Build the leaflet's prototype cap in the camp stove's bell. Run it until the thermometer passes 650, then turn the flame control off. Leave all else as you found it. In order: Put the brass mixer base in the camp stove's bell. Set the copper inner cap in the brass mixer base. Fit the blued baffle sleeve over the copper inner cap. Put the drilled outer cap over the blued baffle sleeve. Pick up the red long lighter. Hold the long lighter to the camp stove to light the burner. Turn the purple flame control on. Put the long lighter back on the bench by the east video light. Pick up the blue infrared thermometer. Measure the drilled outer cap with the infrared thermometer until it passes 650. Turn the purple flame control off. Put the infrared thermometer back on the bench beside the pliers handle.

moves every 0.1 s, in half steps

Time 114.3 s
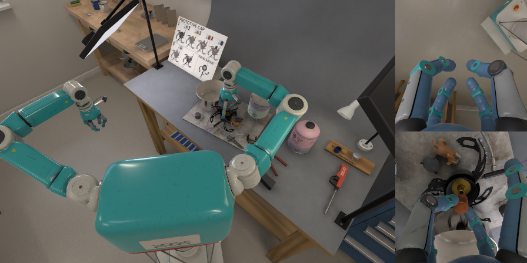C552 R527695438500600500406500534015t500486623i575500622m500514623r420500620e583654393 L371690407499600499599501511025t500519623i519500623m500481623r481500623e329638348

R501526496
R500526497
R501524499
R501520499
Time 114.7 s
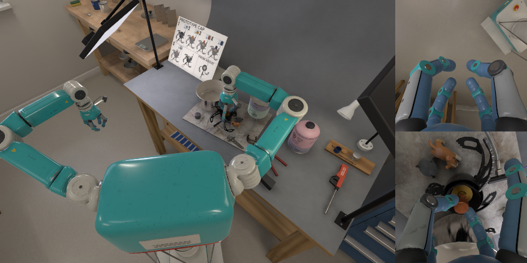C552 R528701437500600500406500534015t500486623i575500622m500514623r420500620e584657392 L371690407499600499599501511025t500519623i519500623m500481623r481500623e329638348

R500516497
R500510497
R499506499e501498499
Re500496500
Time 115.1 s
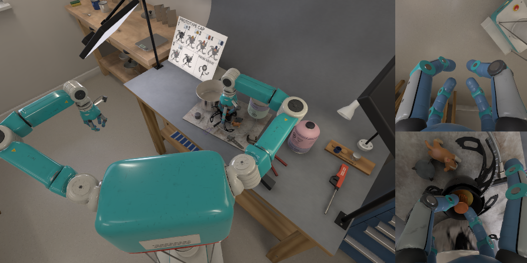C552 R527704437500600500406500534015t500486623i575500622m500514623r420500620e584658392 L371690407499600499599501511025t500519623i519500623m500481623r481500623e329638348

Rt500510495m500483491
hold
R501498499
Rt500508496m500487493r496500498
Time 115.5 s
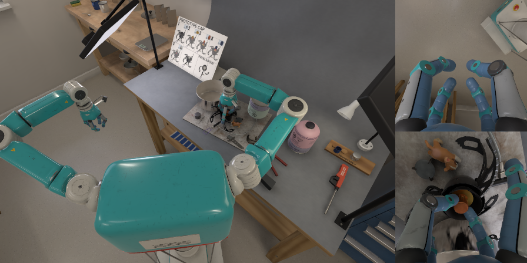C552 R527704437500600500406500534015t500486623i575500622m500514623r420500620e584658392 L371691407499600499599501511025t500519623i519500623m500481623r481500623e329637348

Rt500503499m500496498r499500499
Rt500499500m500501500r501500500
Rt500498500m500502500r501500501
Rt500497500m500502500r503500502
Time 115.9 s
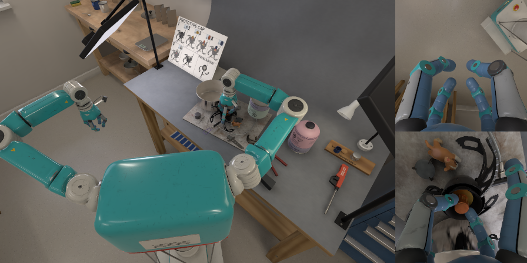C552 R527704437500600500406500534018t500485622i575500622m500517624r419500620e584658392 L371691407499600499599501511025t500519623i519500623m500481623r481500623e329637348

Rr502500501
Rt500497500i504500498m500501499r498500499
Rt500496501r496500498
R500492497
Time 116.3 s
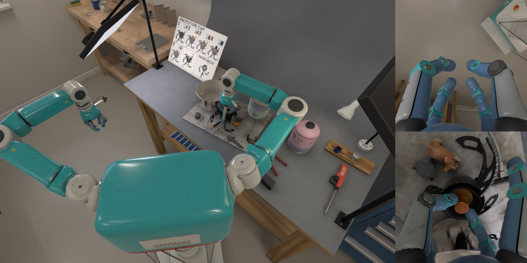C552 R527704437500600500406500534020t500484622i578500621m500518623r417500619e584658392 L371691407499600499599501511025t500519623i519500623m500481623r481500623e329637348

R500470497t500496501
R503446497t500492501i504500498m500505500r497500498
R517422491t500493500i510500494m500507500r495500496
R534410483i512500492r490500493
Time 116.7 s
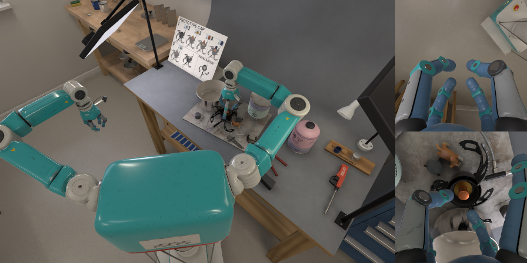C552 R530691436500600500406500534033t500476623i584500617m500522623r416500618e584654391 L371691408499600499599501511025t500519623i519500623m500481623r481500623e329637348

R555410473t500498500i511500492r492500494
R573418463i509500493r493500495
R588430460500504500500r493500494
R596440460500508500500i504500497r494500495
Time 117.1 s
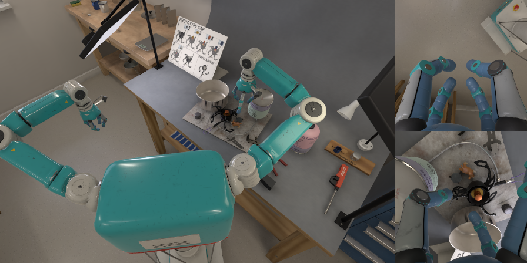C552 R547675429500600501407499537036t500475623i594500610m500525623r407500612e592647381 L371690407499600499599501511025t500519623i519500623m500481623r481500623e329637348

R605458460500514500500
R609474459500520500500r497500497
R609486459500522500500
R610496457499522499500
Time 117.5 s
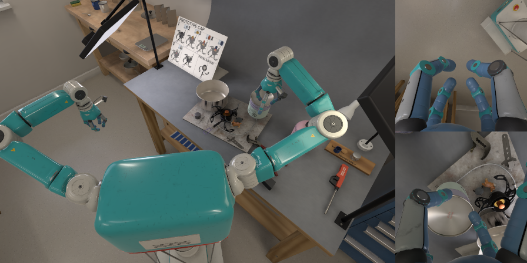C552 R571670420499600501413499550037t500475623i596500609m500525623r406500611e601645363 L371690407499600499599501511025t500519623i519500623m500481623r481500623e329637348

R610502457499522499500r497500497
R610504457500522500500r497500497
R610506455500522500500
R610508455500520500500e507496431
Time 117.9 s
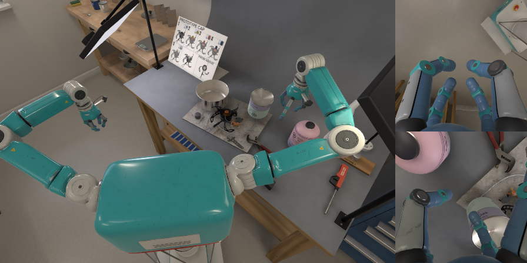C552 R595672410499600500423499563037t500475623i596500609m500525623r407500611e605642345 L371690407499600499599501511025t500519623i519500623m500481623r481500623e329637348

R609510453501520499500e504500442
R609512453501520499500e501498448
R607514452499520499500
R607518452499520499500
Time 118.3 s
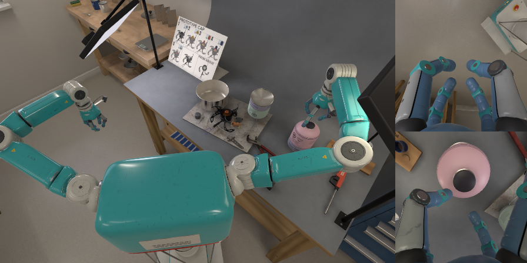C552 R619675400499600500433500574037t500475623i596500609m500525623r407500611e606642333 L371690407499600499599501511025t500519623i519500623m500481623r481500623e329638348

R606524453501524499500
R603530453501526499500
R598540453500532500500
R592554456499540499500
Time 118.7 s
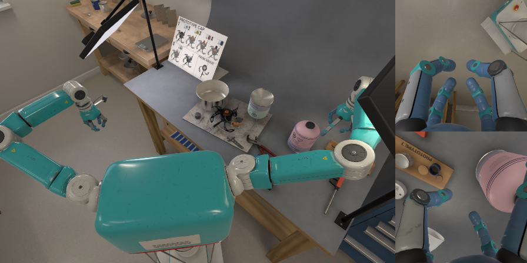C552 R641684390499600500451499587037t500475623i596500609m500525623r407500611e605641328 L371690407499600499599501511025t500519623i519500623m500481623r481500623e329638348

R578572465499548499500
R561586473500554500500
R541580482500552500500
R524566490500542500500
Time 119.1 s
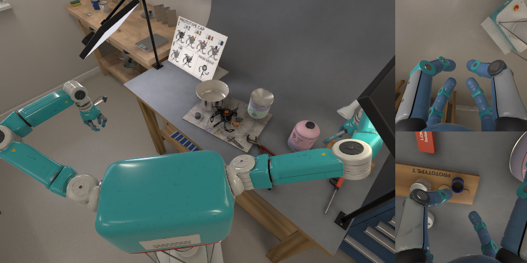C552 R653701384499600500488500599037t500475623i596500609m500525623r407500611e606643329 L371690407499600499599501511025t500519623i519500623m500481623r481500623e329638348

R510536496501524499500
hold
hold
hold
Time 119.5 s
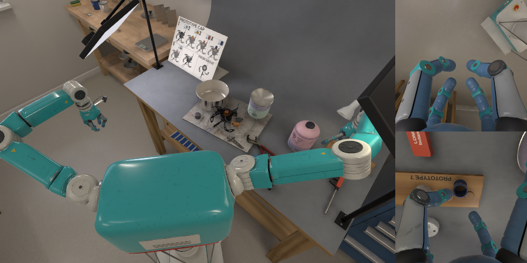C552 R654704384500600501494499600037t500475623i596500609m500525623r407500611e606643330 L371690407499600499599501511025t500519623i519500623m500481623r481500623e329638348

R500516497497500500500
R500532494
R499534496
R499526499
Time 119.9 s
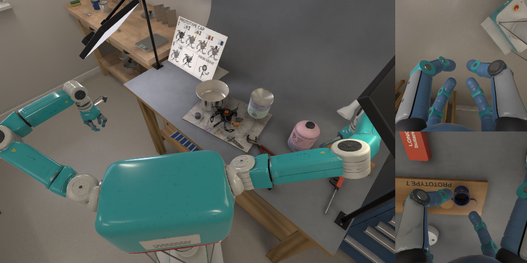C552 R653711383500600499494501600037t500475623i596500609m500525623r407500611e606643330 L371690407499600499599501511025t500519623i519500623m500481623r481500623e329638348

R499522499
R501520499
R501512499
hold
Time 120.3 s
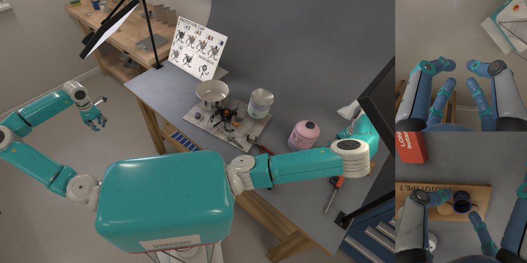C552 R654714383500600499494501600037t500475623i596500609m500525623r407500611e606644331 L371690407499600499599501511025t500519623i519500623m500481623r481500623e329638348

R499498499
Rt500504500m500497500
Rt500505500m500496500
Rt500505500
Rt500505500m500496500
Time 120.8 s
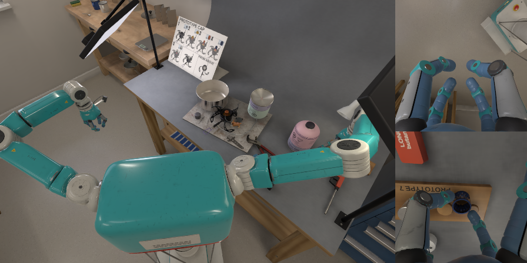C552 R653714383500600499494501600029t500479623i596500609m500522623r407500611e606644331 L371690407499600499599501511025t500519623i519500623m500481623r481500623e329638348

Rt500505500m500496500
Rt500505500m500496500
Rt500501500m500498500
Rt500504498m500494498r497500498
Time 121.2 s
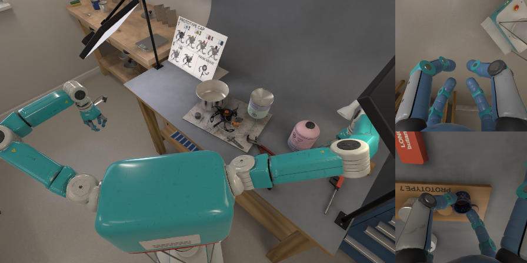C552 R653714383500600499494501600024t500483624i596500609m500520623r407500611e606644331 L371690407499600499599501511025t500519623i519500623m500481623r481500623e329638348

Rt500508495i495500504m500488494r499500500
Rt500511494m500483491r503500502
Ri495500504m500484492r506500505
Ri495500504r506500505
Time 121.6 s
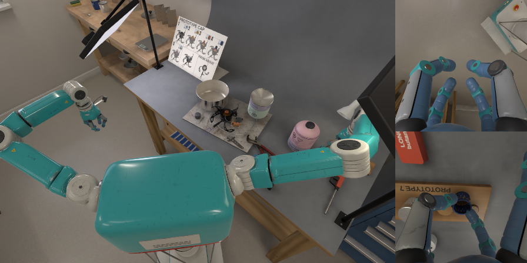C552 R653714383500600499494501600021t500484622i591500613m500518622r411500615e606644331 L371690407499600499599501511025t500519623i519500623m500481623r481500623e329638348

Ri495500504r504500503
Ri494500504r503500502
Ri494500504
R500492500500498500500i494500504
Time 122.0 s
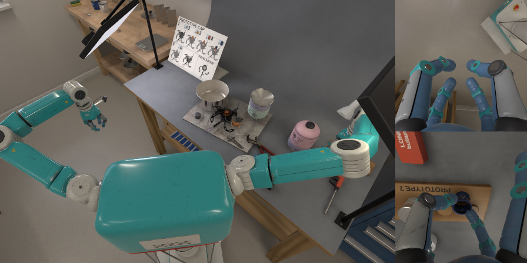C552 R653714383500600499494501600021t500484622i585500617m500518622r415500617e606644331 L371690407499600499599501511025t500519623i519500623m500481623r481500623e329638348

R496464499500496500500i494500503r502500501
R489432497500490500500
R470410496500474500500i496500502r502500501
R453402499500458500500i495500502r503500502e493490465
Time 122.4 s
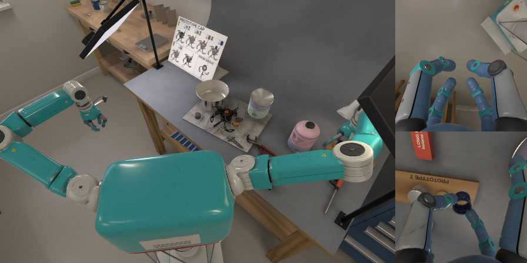C552 R650702383500600499484501599021t500484622i579500620m500518622r417500618e605642327 L371690407499600499599501511025t500519623i519500623m500481623r481500623e329638348

R438402503500450500500
R429408506500448500500
R418420511500450500500
R410432517501454501500r499500499
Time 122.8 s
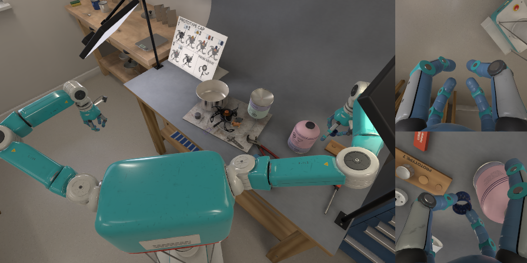C552 R632681386501600500445501583021t500484622i575500622m500518622r419500620e603640321 L371690407499600499599501511025t500519623i519500623m500481623r481500623e329638348

R404444526501458501500
R400454530500460500500
R397466536499464501500r502500501
R394472538499468501500
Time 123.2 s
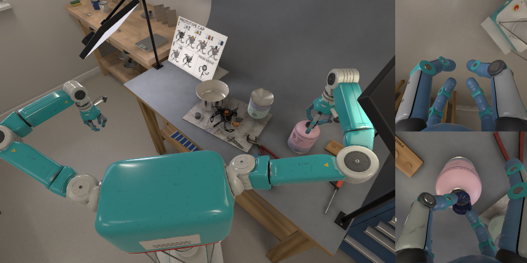C552 R610672393501600500423501564021t500484622i575500622m500518622r419500619e604639323 L371690407499600499599501511025t500519623i519500623m500481623r481500623e329638348

R394480541499470501500
R395484543501472501500
R397488544501476501500
R397492547499478501500
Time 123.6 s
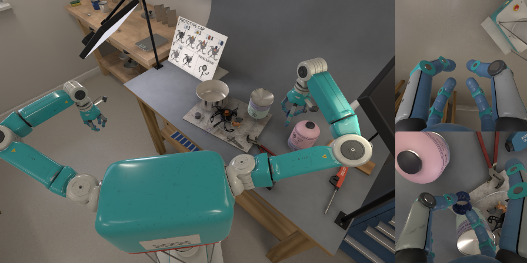C552 R587669403501600500412501547021t500484622i575500622m500518622r420500620e605641335 L371690407499600499599501511025t500519623i519500623m500481623r481500623e329638348

R395494551499480501500
R398496554501480501500
R401498554501484501500e479512600
R402502555500490500500e469506599
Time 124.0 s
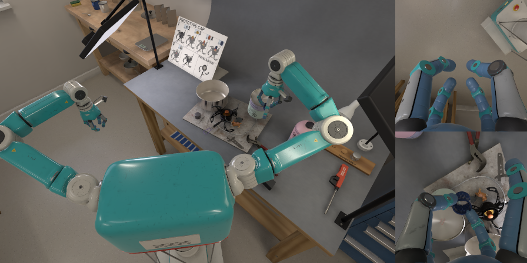C552 R565669415501600500406500535021t500484622i575500622m500518622r420500620e603644357 L371690407499600499599501511025t500519623i519500623m500481623r481500623e329638348

R401510557e461508599
R404522557
R411536555
R417548552
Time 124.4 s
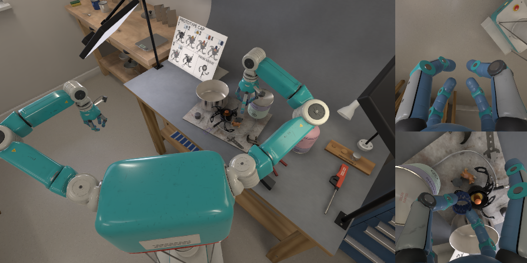C552 R544675428501600500406501534021t500484622i575500622m500518622r420500620e593647378 L371690407499600499599501511025t500519623i519500623m500481623r481500623e329638348

R419560547
R425566544
R439560535
R453544524
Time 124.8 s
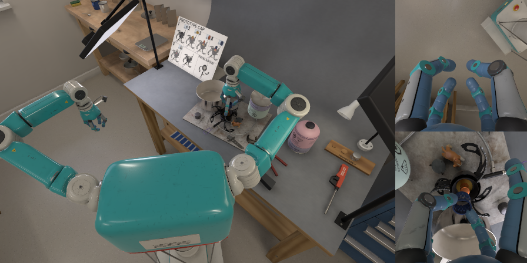C552 R529689437501600500406501534021t500484622i575500622m500518622r420500620e584653391 L371691408499600499599501511025t500519623i519500623m500481623r481500623e329638348

R475522511
hold
R500498497
hold
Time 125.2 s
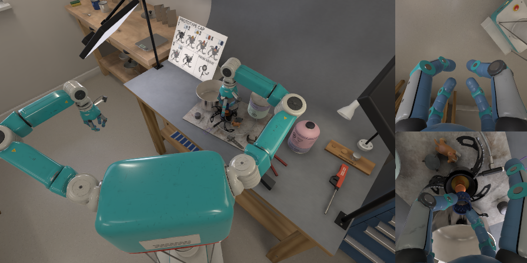C552 R527691438500600500406500534021t500484622i575500622m500518622r420500620e581655394 L371690407499600499599501511025t500519623i519500623m500481623r481500623e329638348

R501498499
R503506497
R506518497
R506524497
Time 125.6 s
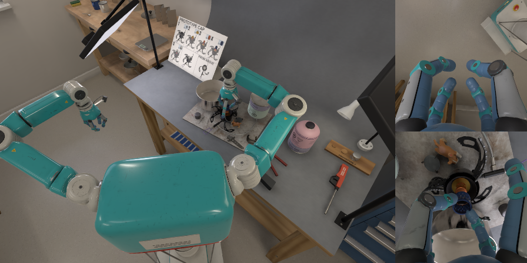C552 R527694438500600500406500534021t500484622i575500622m500518622r420500620e582656393 L371690407499600499599501511025t500519623i519500623m500481623r481500623e329638348

R506528497
R503528497
R500526497
R499520499
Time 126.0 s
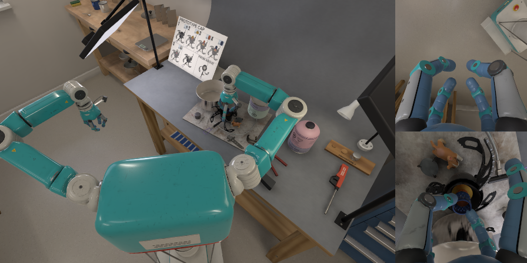C552 R528701438500600500406500534021t500484622i575500622m500518622r420500620e583658393 L371690407499600499599501511025t500519623i519500623m500481623r481500623e329638348

R501516499
R501510499
R500506497
hold
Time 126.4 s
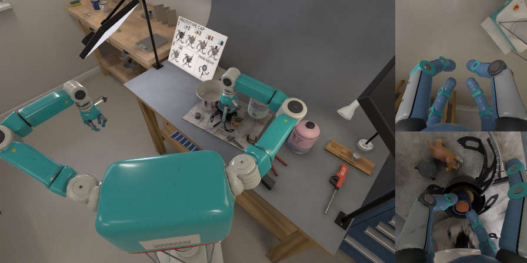C552 R528704437500600500406500534021t500484622i575500622m500518622r420500620e584660393 L371690407499600499599501511025t500519623i519500623m500481623r481500623e329638348

hold
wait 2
Rt500506497m500491496r501500500
Rt500501500m500499500r501500500
Rt500499500m500501500r499500500
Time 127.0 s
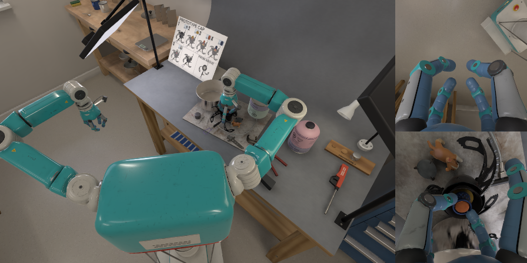C552 R528703437500600500406500534023t500484623i575500622m500520623r422500621e584660393 L371690407499600499599501511025t500519623i519500623m500481623r481500623e329638348

Rt500498500m500502500r499500500
Rt500498500
hold
R501486499t500497500i501500499r499500499
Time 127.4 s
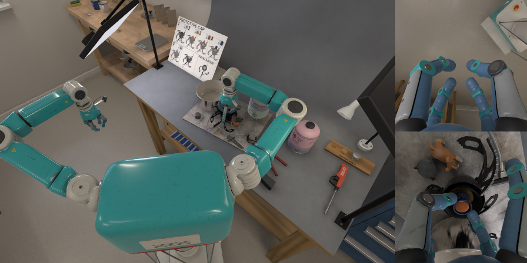C552 R528703437500600500406500534025t500483622i575500622m500522623r420500621e584660393 L371691407499600499599501511025t500519623i519500623m500481623r481500623e329638348

R501462499t500496500e494476500
R507434496t500490500i506500497m500507500r495500497
R521414490500502500500t500490501i510500495r490500494
R541408484500504500500i513500493m500507501r489500493
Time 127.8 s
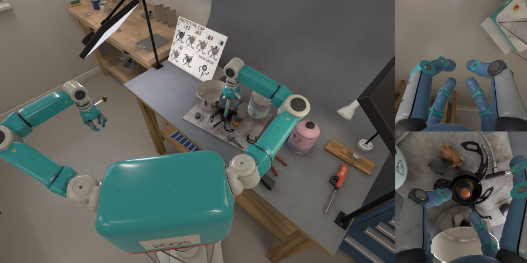C552 R531688436500600500406500535040t500473623i582500618m500527623r414500617e584654391 L371690408499600499599501511025t500519623i519500623m500481623r481500623e329638348

R564414476500510500500i511500494m500504500r491500494e530462459
R583424467500518500500i511500493m500502500r495500496e541454439
R593438460500526500500t500499500i507500494r496500497e547464428
R599454455499534501500
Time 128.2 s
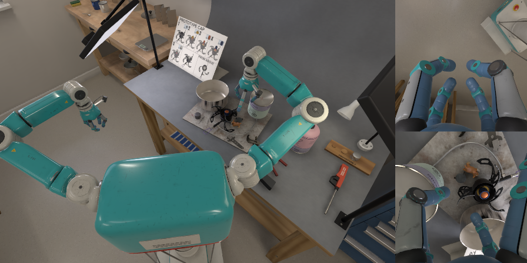C552 R550674429500600500413500549045t500471623i593500611m500529623r407500612e592645379 L371691407499600499599501511025t500519623i519500623m500481623r481500623e329638348

R603468450499542501500i503500497r497500497
R606478450500550500500r497500497
R607486449499556499500i503500497
R607494449499558499500i503500497
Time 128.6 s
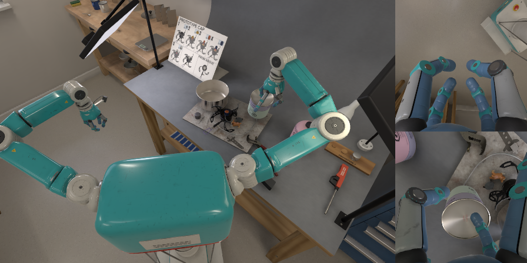C552 R573670418500600500439500579045t500470623i593500612m500529623r405500609e602644360 L371690407499600499599501511025t500519623i519500623m500481623r481500623e329638348

R607500452500560500500
R607504452500562500500
R607506452500564500500
R609508453500566500500
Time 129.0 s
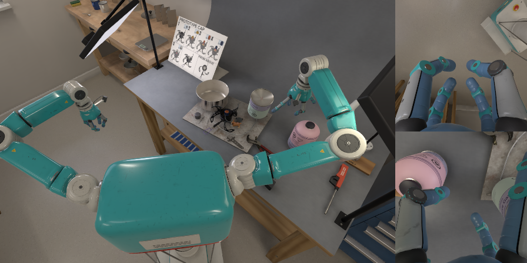C552 R597671408500600500483499599045t500470623i592500612m500529623r404500608e606643342 L371690407499600499599501511025t500519623i519500623m500481623r481500623e329638348

R609512456500566500500
R607514457500564500500
R609518459500562500500
R609520459500560500500
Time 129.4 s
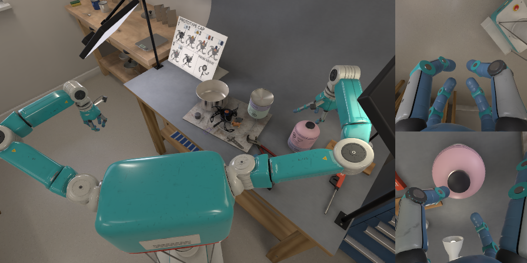C552 R621675398499600501531500595045t500470623i592500612m500529623r404500608e605642331 L371690407499600499599501511025t500519623i519500623m500481623r481500623e329638348

R607524457500556500500
R605528457499552499500
R605534457499546499500
R600542459500536500500
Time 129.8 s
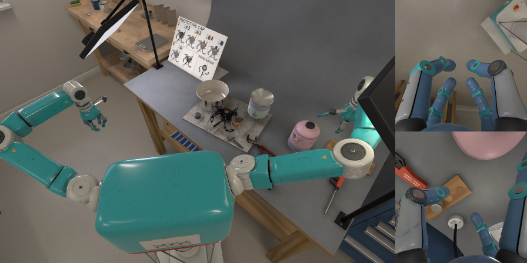C552 R644683389499600500564500577045t500470623i592500612m500529623r404500608e605641329 L371690407499600499599501511025t500519623i519500623m500481623r481500623e329638348

R596552457500526500500
R590560455500518497500
R582568452500510497500
R569568456
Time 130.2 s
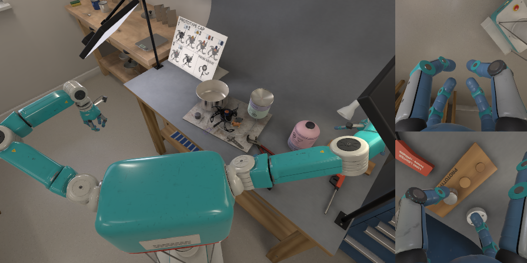C552 R663697379499600500573501569045t500470623i592500612m500529623r404500608e606644333 L371690407499600499599501511025t500519623i519500623m500481623r481500623e329638348

R557558463
R537540474
R516516487
hold
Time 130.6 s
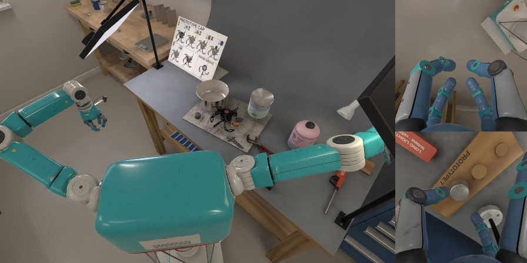C552 R669704374499600500572500569045t500470623i592500612m500529623r404500608e607647338 L371690407499600499599501511025t500519623i519500623m500481623r481500623e329638348

R500498500
hold
hold
R499520499
R499540496
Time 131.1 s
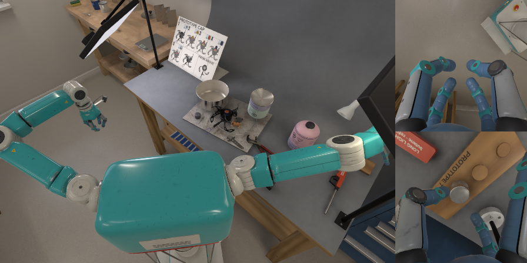C552 R669708374500600500572500569045t500470623i592500612m500529623r404500608e607647338 L371690407499600499599501511025t500519623i519500623m500481623r481500623e329638348

R499542496
R499534499501502499500
R500518500
R500504497500500500500
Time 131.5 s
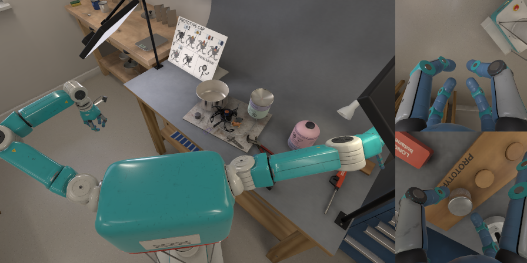C552 R669714374500600500573500568045t500470623i592500612m500529623r404500608e607648338 L371690407499600499599501511025t500519623i519500623m500481623r481500623e329638348

hold
Rt500504500i504500496m500496500
Rt500505500
Rt500505500m500496500
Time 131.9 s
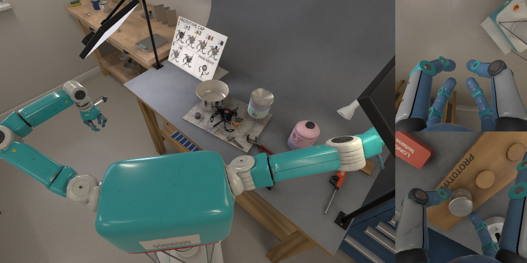C552 R669714374500600500573500569039t500474623i592500612m500526623r404500608e607648338 L371690407499600499599501511025t500519623i519500623m500481623r481500623e329638348

Rt500505500m500496500
Rt500505500m500496500
Rt500505500m500496500
Rt500505500m500496500
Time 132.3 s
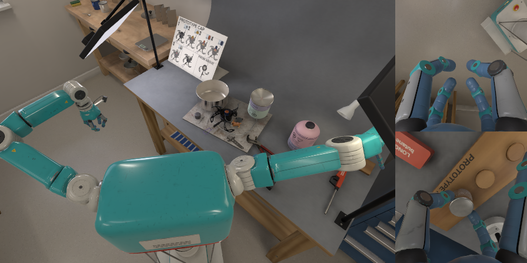C552 R669714374500600500573500569031t500478623i592500612m500523623r404500608e607648338 L371690407499600499599501511025t500519623i519500623m500481623r481500623e329638348

Rt500502499m500497499
Rt500506497i503500498m500490496r502500502
Rt500510495i499500500m500484493r505500504
Rt500511494i496500503m500483492
Rt500512495i495500504r505500504
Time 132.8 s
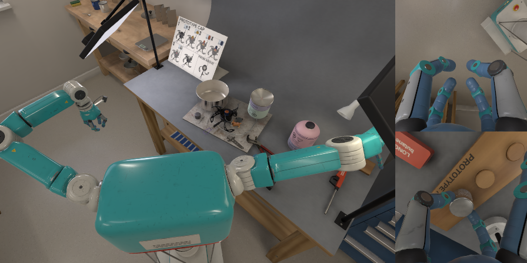C552 R669714374500600500573500569028t500480623i591500613m500522623r407500611e607648338 L371690407499600499599501511025t500519623i519500623m500481623r481500623e329638348

Rt500511495i495500504r505500504
Ri494500504r505500504
Rr506500504
R500492500i496500503r506500504
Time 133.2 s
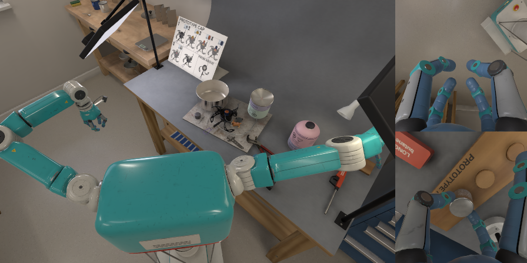C552 R669714374500600500573500569028t500480623i585500617m500522623r413500616e607648338 L371690407499600499599501511025t500519623i519500623m500481623r481500623e329638348

R496464501i495500503r506500504
R486432503500496500500i496500502r506500503
R462414510500492500500i499500500r505500503
R443408517500488500500i499500500r504500502e491478452
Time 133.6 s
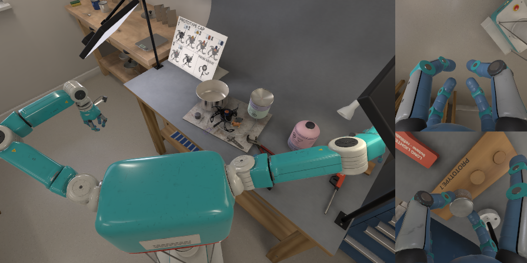C552 R667704375500600500571500570028t500480623i580500620m500522623r419500619e606644333 L371690407499600499599501511025t500519623i519500623m500481623r481500623e329638348

R432410523500484500500i497500501r504500502e491482455
R424416526500482500500
R415426526499478501500i496500502
R408432527499472501500
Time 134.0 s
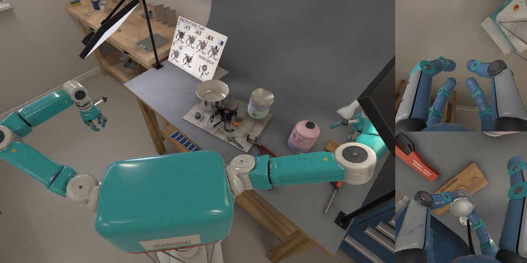C552 R649684381501600500560500580028t500480623i578500621m500522623r423500621e604640324 L371690407499600499599501511025t500519623i519500623m500481623r481500623e329638348

R404444528501468501500
R400454530501464501500
R395464531499460501500
R393470534499456501500
